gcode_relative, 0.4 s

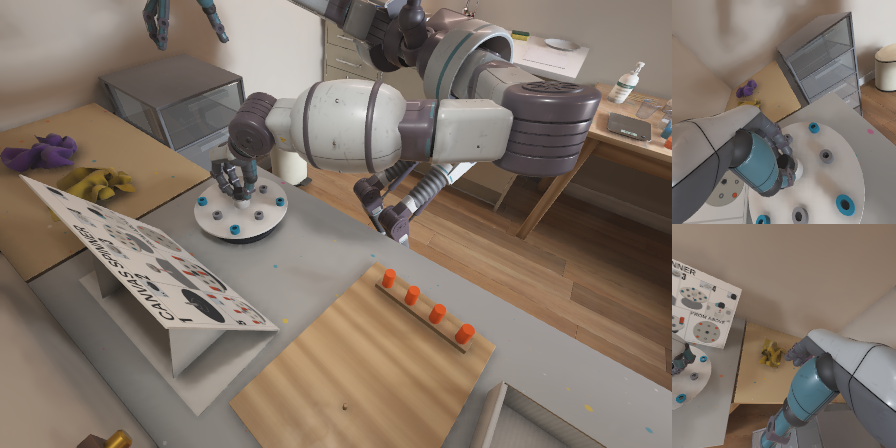R 747 -105 1160, 0 0 -100, 100 0 0, 119, tips 21 -14 152, 30 130 154, 6 130 155. L 762 171 903, 0 0 -100, -49 87 0, 21, tips 23 -37 153, 34 -78 154, 9 -79 154. Camera 861 782 1405, -37 -58 -72, -87 48 6

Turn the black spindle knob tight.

T2 G91 G1 X0.5 Y0.0 Z0.0 A0.1 B0.0 C-27.0 S6.7
T2 M100 (thumb) -1.5 0.4 0.8
